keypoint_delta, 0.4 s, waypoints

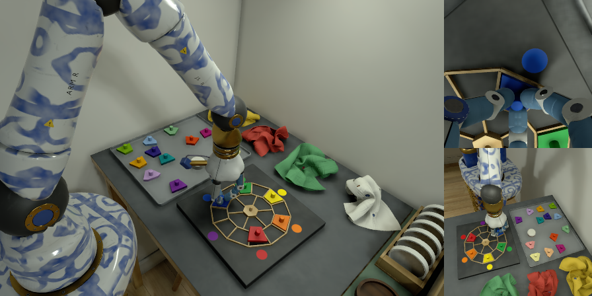R 34 573 518, 0 100 0, 43 0 90, 7, tips 0 -13 146, 9 6 146, -9 5 146. Base. Camera 611, 4 62 78, 100 -6 0

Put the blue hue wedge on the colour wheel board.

R500498500496499493503499507t500495500i504502500m496502500 B500500500
